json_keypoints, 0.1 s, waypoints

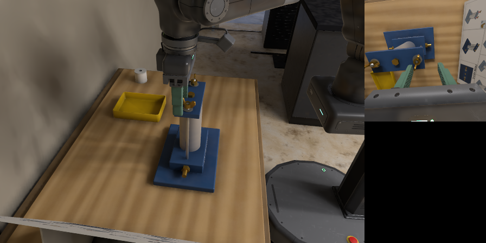R 635 374 1056, 0 0 -100, 9 100 0, 56. Base. Camera 591 883 1408, 6 -78 -62, -100 -8 0
{"arm": {"points": [635.0, 374.5, 1176.2, 631.5, 336.4, 1056.3, 638.5, 411.9, 1056.1]}, "base": [0.0, 0.0, 0.000]}

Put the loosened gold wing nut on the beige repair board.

{"arm": {"points": [620.0, 356.9, 1166.8, 616.1, 318.6, 1047.0, 623.4, 394.0, 1046.6]}, "base": [0.4, 0.4, 0.000]}
